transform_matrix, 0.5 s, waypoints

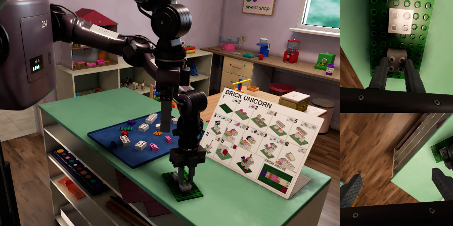R 489 -154 377, 0 0 -100, 0 100 0, 110. L 556 72 45, 0 0 -100, 92 39 0, 24. Base. Camera 509 -782 644, -2 92 -38, 100 4 5
right matrix: -1.000 0.000 -0.003 0.489 0.000 1.000 -0.001 -0.154 0.003 -0.001 -1.000 0.377; gripper: 0.110
left matrix: -0.391 0.921 0.001 0.556 0.921 0.391 0.002 0.072 0.001 0.001 -1.000 0.045; gripper: 0.024
base: 0.000 0.000 0.000

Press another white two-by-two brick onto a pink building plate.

right matrix: -1.000 0.000 -0.002 0.488 0.000 1.000 -0.001 -0.154 0.002 -0.001 -1.000 0.377
left matrix: -0.391 0.920 0.002 0.556 0.920 0.391 0.002 0.071 0.001 0.002 -1.000 0.045; gripper: 0.043
